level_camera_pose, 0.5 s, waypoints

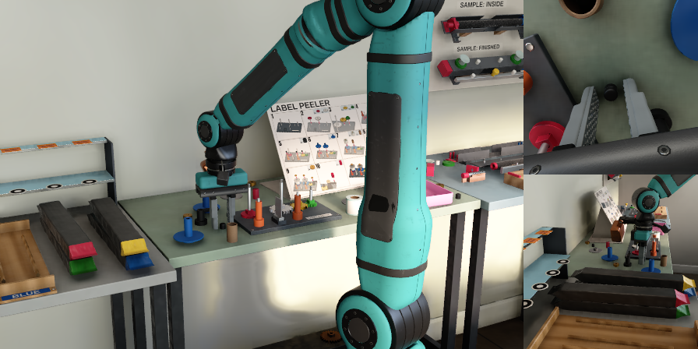R -94 553 1479, 0 100 0, -94 0 -33, 27. Camera 568, 0 28 96, 100 1 0
R476638620500600500406500467027

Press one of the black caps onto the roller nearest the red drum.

R477637620500600500406500467000
